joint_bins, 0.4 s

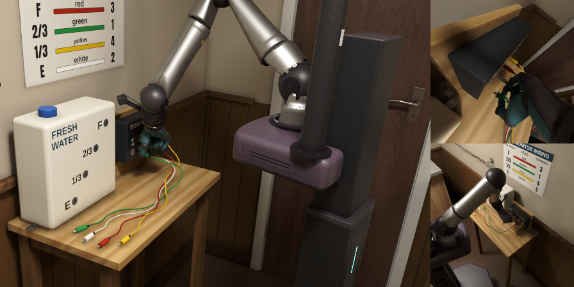R joints 1 54 34 111 92 -53 -14, 484 131 889, 10 23 -97, 41 -90 -17, 0, tips 19 37 106, 19 57 108, 6 46 62, -10 43 55, -22 42 51. Torso joints 776. Base. Camera -423 995 1420, 56 -75 -35, -78 -62 8

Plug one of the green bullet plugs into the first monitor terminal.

128 120 129 146 123 129 143 0 126 119 136 126 136 136 128 128 127 128 129 127 128 128 127 128 128 128 128
